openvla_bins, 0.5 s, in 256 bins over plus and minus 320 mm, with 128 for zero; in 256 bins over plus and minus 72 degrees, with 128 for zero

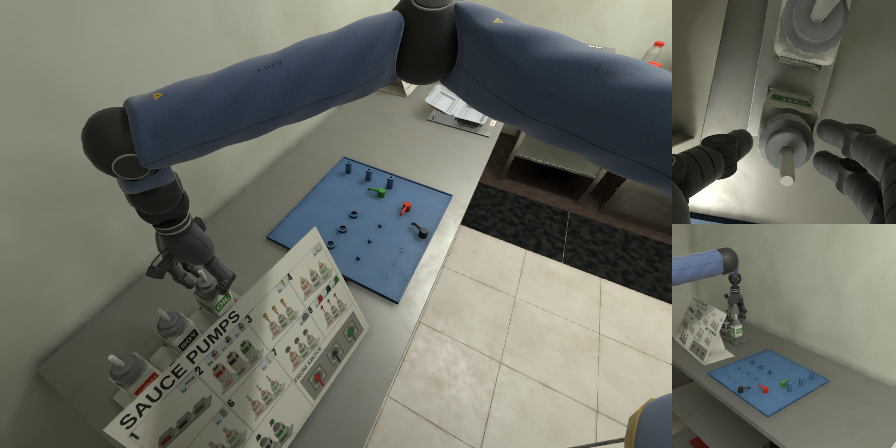R -276 124 682, 0 67 74, -93 -28 26, 53, tips 0 -39 177, 15 37 178, -15 37 178. Base. Camera 729, 1 -67 -74

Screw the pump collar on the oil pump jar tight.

128 127 129 128 64 57 90 128 128 128 128 128 128 128 128 128 128 128 128
